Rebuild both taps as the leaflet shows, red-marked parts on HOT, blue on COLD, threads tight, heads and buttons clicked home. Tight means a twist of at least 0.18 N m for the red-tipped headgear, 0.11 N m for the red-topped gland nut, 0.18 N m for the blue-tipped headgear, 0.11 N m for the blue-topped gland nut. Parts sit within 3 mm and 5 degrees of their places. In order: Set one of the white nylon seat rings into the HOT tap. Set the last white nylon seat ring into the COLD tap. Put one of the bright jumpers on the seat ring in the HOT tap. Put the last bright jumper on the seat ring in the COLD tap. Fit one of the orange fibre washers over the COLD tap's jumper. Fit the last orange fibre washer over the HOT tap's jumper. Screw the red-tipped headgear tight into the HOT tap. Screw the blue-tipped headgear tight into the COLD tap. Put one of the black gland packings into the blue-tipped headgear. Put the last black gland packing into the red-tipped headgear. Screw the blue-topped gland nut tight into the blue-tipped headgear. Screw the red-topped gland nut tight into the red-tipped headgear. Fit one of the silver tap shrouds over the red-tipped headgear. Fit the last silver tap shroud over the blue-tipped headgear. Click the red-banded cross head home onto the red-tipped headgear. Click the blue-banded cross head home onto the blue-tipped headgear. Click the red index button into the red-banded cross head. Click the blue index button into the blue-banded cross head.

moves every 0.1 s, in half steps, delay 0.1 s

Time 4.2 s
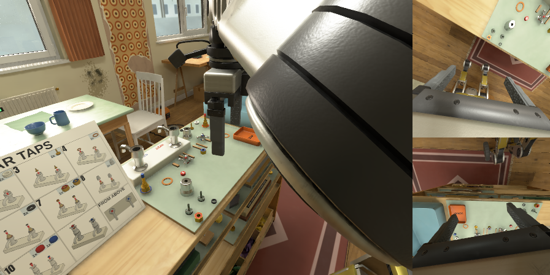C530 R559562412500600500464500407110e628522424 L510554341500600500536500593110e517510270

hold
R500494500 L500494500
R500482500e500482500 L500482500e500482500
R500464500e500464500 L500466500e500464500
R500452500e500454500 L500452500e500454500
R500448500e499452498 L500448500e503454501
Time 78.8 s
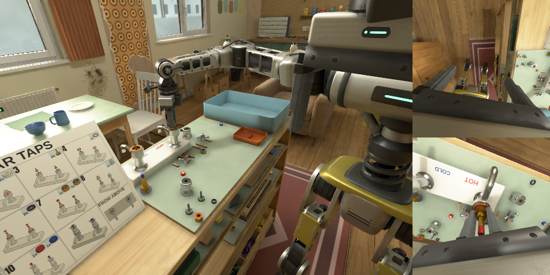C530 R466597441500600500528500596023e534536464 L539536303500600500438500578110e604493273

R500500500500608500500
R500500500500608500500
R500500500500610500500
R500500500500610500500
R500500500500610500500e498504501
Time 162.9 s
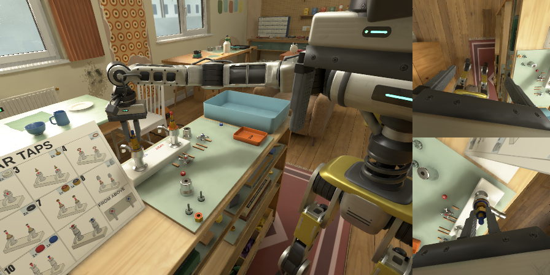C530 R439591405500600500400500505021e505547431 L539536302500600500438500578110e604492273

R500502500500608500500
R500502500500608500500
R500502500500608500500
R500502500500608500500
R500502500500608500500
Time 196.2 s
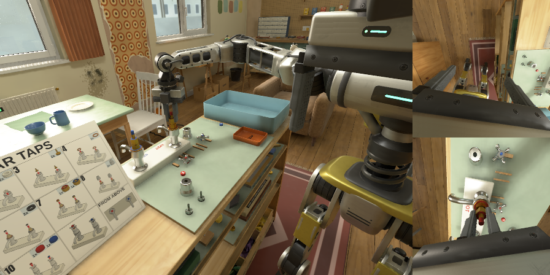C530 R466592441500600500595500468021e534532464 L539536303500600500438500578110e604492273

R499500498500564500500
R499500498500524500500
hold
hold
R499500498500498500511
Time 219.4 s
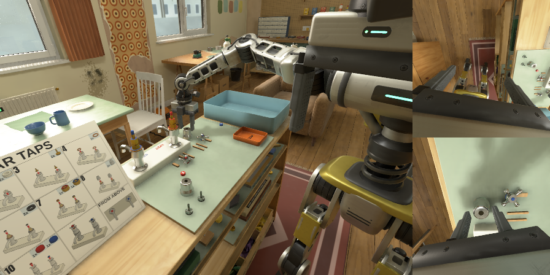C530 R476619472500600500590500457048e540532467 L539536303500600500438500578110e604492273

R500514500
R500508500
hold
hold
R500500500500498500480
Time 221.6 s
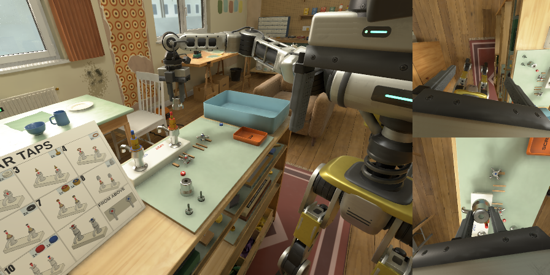C530 R470575454500600500594500467035e541527467 L539536303500600500438500578110e604492273

R478470438500490500500
R485504454500492500500
R493520475
R497518493
R500510500
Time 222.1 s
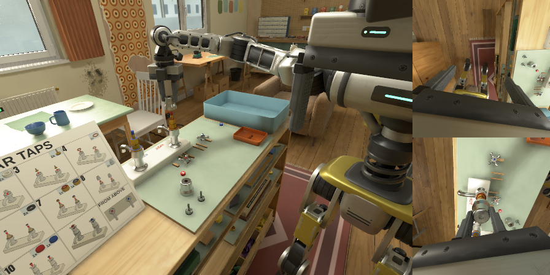C530 R466572441500600500596500474035e533531463 L539536303500600500438500578110e604492273

R500504500
hold
R500500500
hold
hold
R500500500
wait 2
R500510500
R500520500
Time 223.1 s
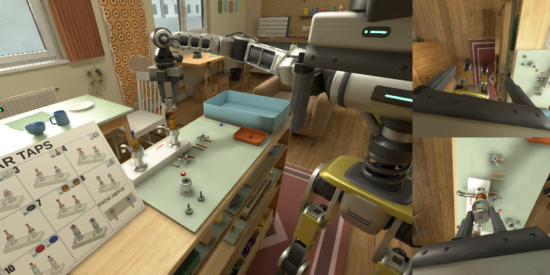C530 R465573441500600500596500474035e533531463 L539536303500600500438500578110e604492273

R499530498
R500538500
R500546500
R500552500
R500552500
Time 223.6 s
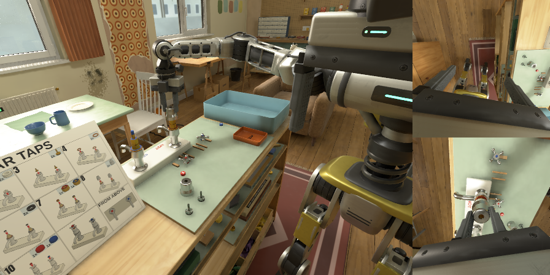C530 R465585441500600500596500474035e534530463 L539536303500600500438500578110e604492273

R500546500
R500532500
R500518500500500500510
R500508500
hold
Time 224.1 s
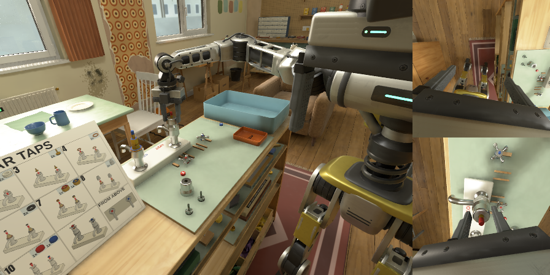C530 R465592441500600500596500474045e534530463 L539536303500600500438500578110e604492273

hold
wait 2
R500476500
R502456493500496500503
R510458464500484500500e498510501
R518474431500472500500e492512497
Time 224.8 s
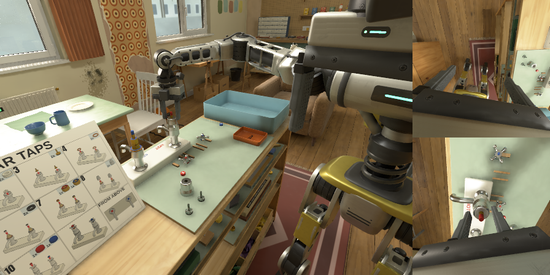C530 R466588441500600500597500475046e534530463 L539536303500600500438500578110e604492273

R521504410500464500500e486510492
R525534403500460500500e479518489
R525548403500458500500
R523550403500460500500
R525550405500460500500
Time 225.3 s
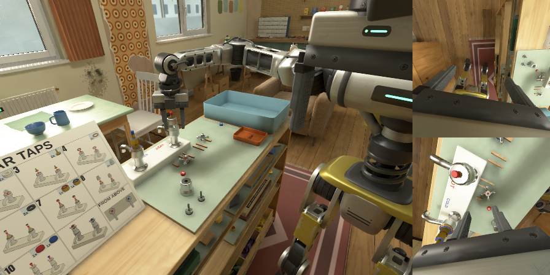C530 R472592416500600501599500511048e528536460 L539536303500600500438500578110e604492273

R525550405498460501500
R525550405499460498500
R524550405499462498500
R521550415500464500500
R520548428500470500500
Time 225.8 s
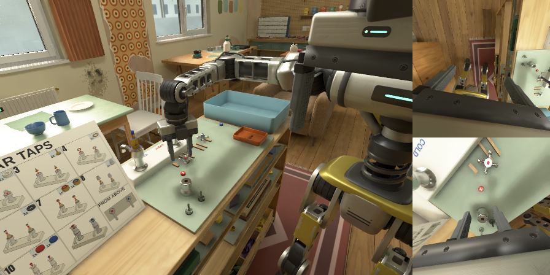C530 R478604393500600500590500543048e519546452 L539536303500600500438500578110e604492273

R514538452500480500500
R506528476498490501500
R502516493498496501500
R499508498
R500504500
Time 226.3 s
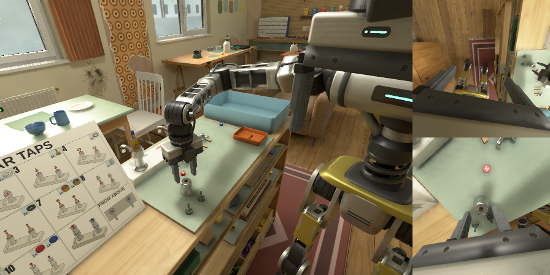C530 R481613382500600500582500557048e515553445 L539536303500600500438500578110e604492273

hold
hold
hold
R500516500
R501534502
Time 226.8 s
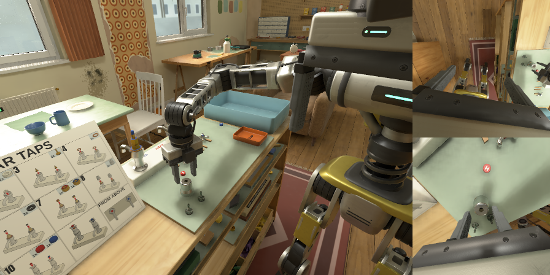C530 R481615381500600500582500557048e515553445 L539536303500600500438500578110e604492273

R501534502
R500524500
R499516498
hold
R500504500
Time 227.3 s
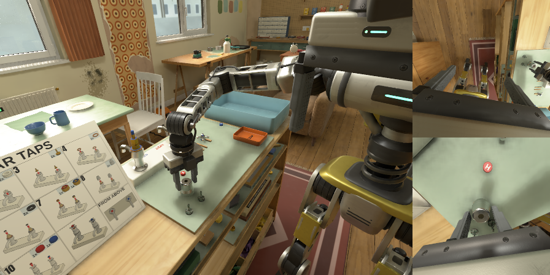C530 R482621382500600500582500557048e515555445 L539536303500600500438500578110e604492273

R500502500500500500480
hold
hold
hold
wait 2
R498478501500500500490
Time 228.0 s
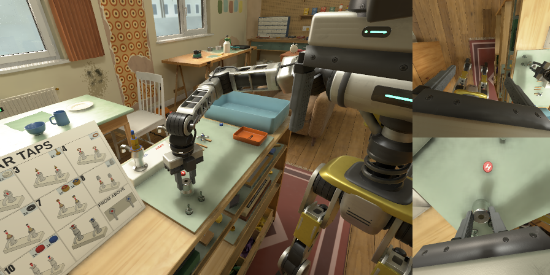C530 R482621382500600500582500557036e515555445 L539536303500600500438500578110e604492273

R495456504
R483434511
R467422519
R451418528
R444422532
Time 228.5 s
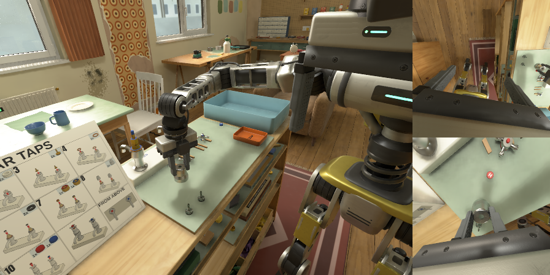C530 R476606384500600500582500557036e515552446 L539536303500600500438500578110e604492273

R438426534
R436428535
R435428536
R436428535
R436428535
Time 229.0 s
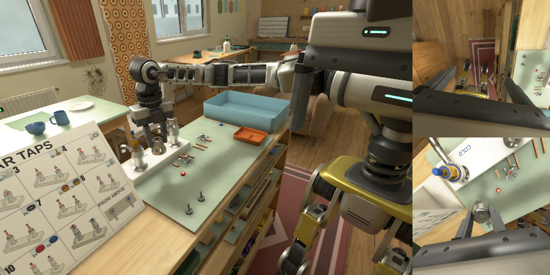C530 R459586394501600500582500557036e512549442 L539536303500600500438500578110e604492273

R435428536
R433432537
R435440536
R448472531
R464506523
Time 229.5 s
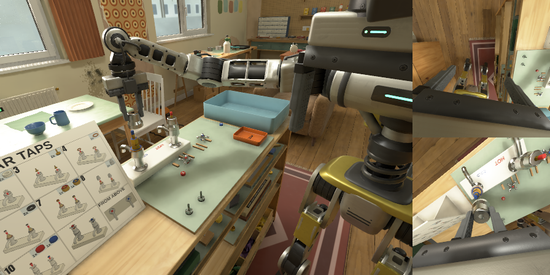C530 R441569404501600499582500557036e503542426 L539536302500600500438500578110e604492273

R479524512
R491520504
R498512501
hold
hold
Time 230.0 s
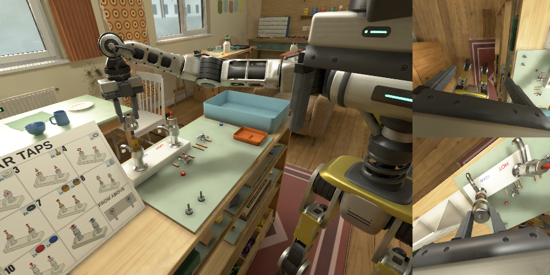C530 R439573405500600500582500557036e503543426 L539536303500600500438500578110e604492273

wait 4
R499508498
R499520498
R500530500
R500538500
R500546500
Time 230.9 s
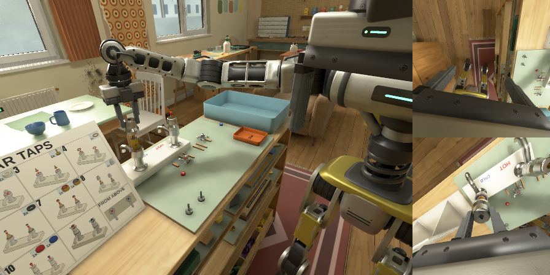C530 R439579405500600500582500557036e504545427 L539536303500600500438500578110e604492273

R500552500
R501552502
R500546500
R500532500
R500518500500500500510
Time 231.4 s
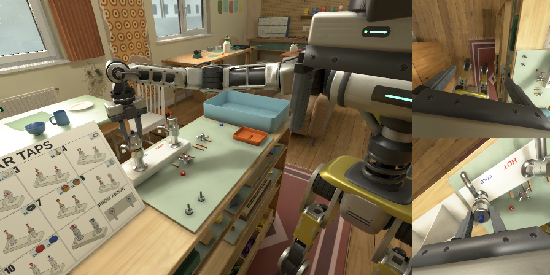C530 R439591405500600500582500557036e505550429 L539536303500600500438500578110e604492273

R500508500500500500509
hold
hold
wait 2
R500476500
R503452501
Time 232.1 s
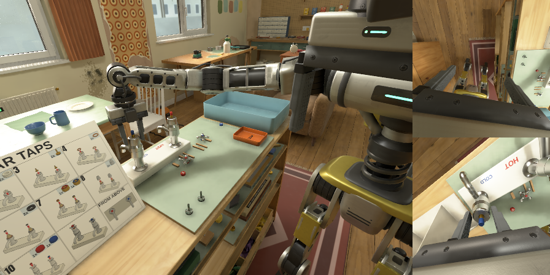C530 R439592405500600500582500557045e505550429 L539536303500600500438500578110e604492273

R513428506503498501500
R528422513506498504500
R552464523509496507500
R572518532512492510500
R582552535514490509500
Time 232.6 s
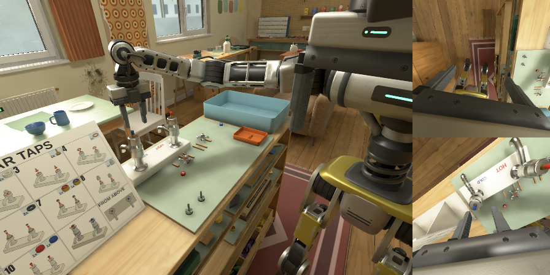C530 R445578408497600504581501559045e508546436 L539536302500600500438500578110e604492273

R581564533514492509500
R581572531514492508500
R581574531512492508500
R576578531510492509500
R568580527509492507500e545468532
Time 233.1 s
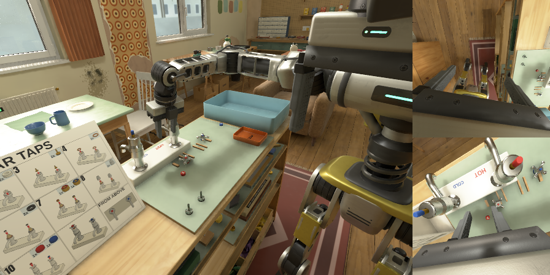C530 R468596418485597517576500565045e529536460 L539536303500600500438500578110e604492273

R551584521508494505500e523486515
R530582512
R516566507503498501500
R505542502
R502522499
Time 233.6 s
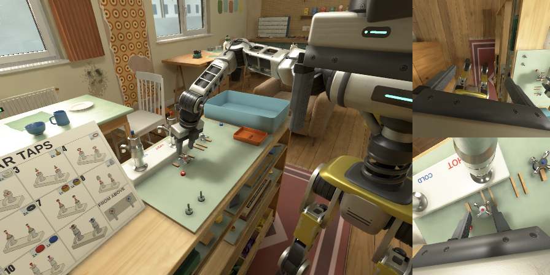C530 R478616422480596521573500568045e530535461 L539536303500600500438500578110e604492273

R500510500
R500504500
hold
hold
R500514500
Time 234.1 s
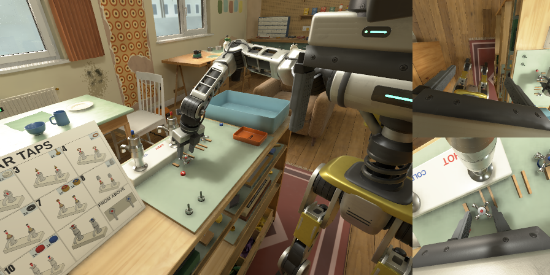C530 R478618422480596521573500568045e530535461 L539536303500600500438500578110e604492273

R498530501500502500500
R498530501
R500522500
R503514501
R500508500
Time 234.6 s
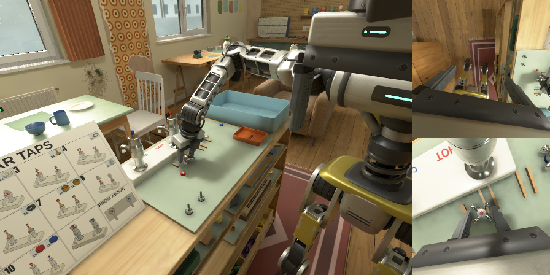C530 R478624422480596522573500568045e528537460 L539536303500600500438500578110e604492273

hold
hold
R500500500500500500460
R500500500500500500460
R500500500500500500460
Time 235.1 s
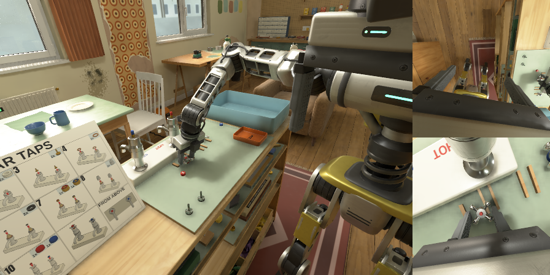C530 R478625422480596522573500568043e528538460 L539536303500600500438500578110e604492273

R500500500500500500490
R500500500500500500490
R500500500500500500490
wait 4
R500480500
R500456500
R500428500
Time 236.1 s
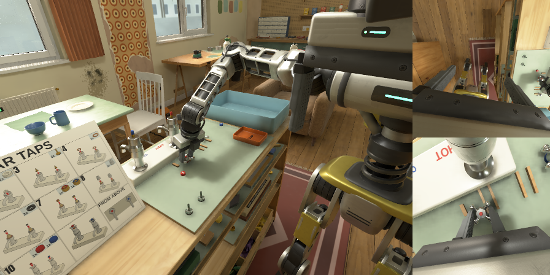C530 R478620422480596522574500568033e529536461 L539536303500600500438500578110e604492273

R500412500
R500402500
R500398500
R499396503
R496398506500504500500
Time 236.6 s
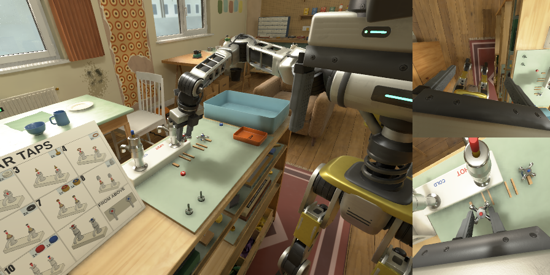C530 R478594422480596521573500568033e535530464 L539536303500600500438500578110e604492273

R488404520500518500500
R478414536500534500500e493514498
R464438557500550500500
R454462571500562500500
R458486570502562499500
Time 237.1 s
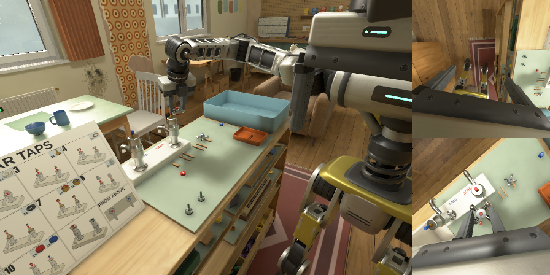C530 R470575434489596526592500538033e533533463 L539536303500600500438500578110e604492273

R468500555502550499500
R480510531503528501500
R492512512501510502500
R499510503501502502500
R500504500
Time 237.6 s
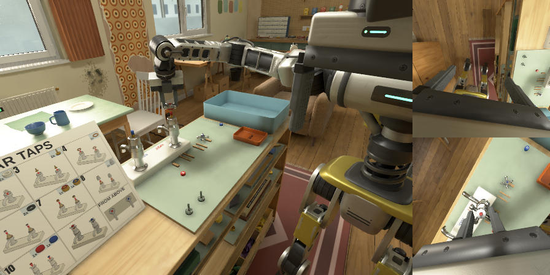C530 R466576441496596529599500515033e530535461 L539536303500600500438500578110e604492273

hold
hold
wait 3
R502506506
R504512509
R503516507
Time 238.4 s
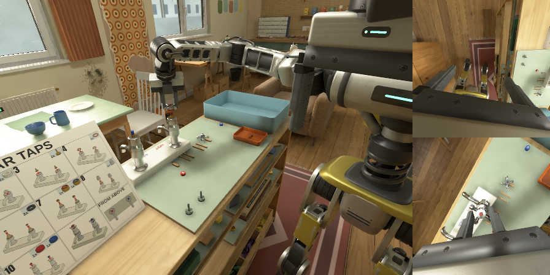C530 R466578442495596529599500515033e531534462 L539536303500600500438500578110e604492273

R501518502
R500522500
R500530500
R500542500
R499550503
